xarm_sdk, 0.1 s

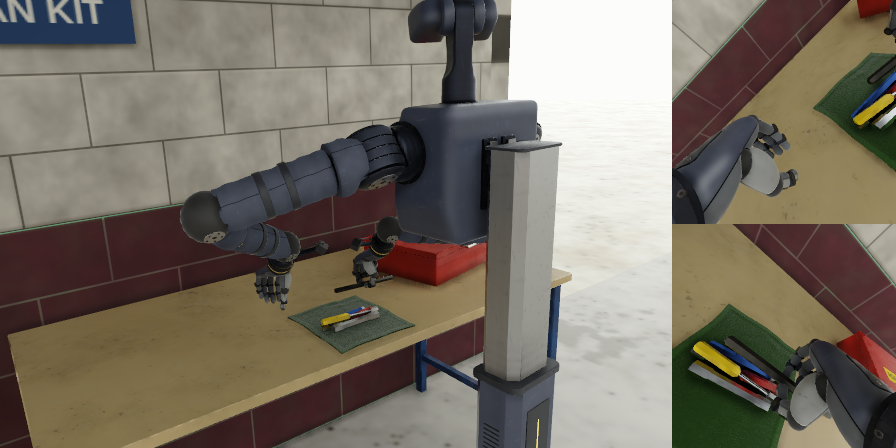R 438 -54 106, 0 0 -100, 100 -8 0, 3, tips 19 34 106, 18 58 108, 6 45 63, -10 43 56, -22 42 51. L 441 237 146, 9 -2 -100, -97 24 -10, 30, tips 15 -24 124, 21 -70 125, 4 -70 126, -13 -69 122, -27 -72 109. Base. Camera -714 912 697, 77 -58 -25, -61 -79 -4
right.set_servo_cartesian([437.8, -53.9, 105.8, -179.8, 0.2, 85.2])
right.set_gripper_position(27)
right.move_thumb(18.8, 33.6, 106.4)
right.move_index(18.5, 58.5, 107.5)
right.move_middle(6.1, 44.9, 62.5)
right.move_ring(-10.0, 43.0, 55.7)
right.move_little(-21.7, 41.5, 50.7)
left.set_servo_cartesian([440.9, 237.1, 146.3, -174.5, 0.1, -103.7])
left.set_gripper_position(267)
left.move_thumb(14.9, -24.4, 124.4)
left.move_index(21.1, -69.5, 125.2)
left.move_middle(3.9, -69.5, 125.5)
left.move_ring(-12.7, -69.3, 122.0)
left.move_little(-27.4, -71.9, 109.1)
base.move(0.0, 0.0, 0.0)

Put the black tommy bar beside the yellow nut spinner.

right.set_servo_cartesian([436.7, -31.4, 90.7, -179.9, 0.2, 86.2])
right.set_gripper_position(0)
right.move_thumb(18.9, 39.6, 103.4)
right.move_index(20.3, 51.5, 103.6)
right.move_middle(6.1, 44.9, 62.4)
right.move_ring(-10.2, 43.3, 55.5)
right.move_little(-21.0, 40.6, 51.3)
left.set_servo_cartesian([430.4, 237.6, 126.1, -176.5, -0.2, -103.2])
left.set_gripper_position(269)
left.move_thumb(15.1, -23.8, 124.4)
left.move_index(21.0, -69.6, 125.2)
left.move_middle(3.9, -69.8, 125.5)
left.move_ring(-12.7, -69.4, 122.0)
left.move_little(-27.4, -72.0, 109.1)
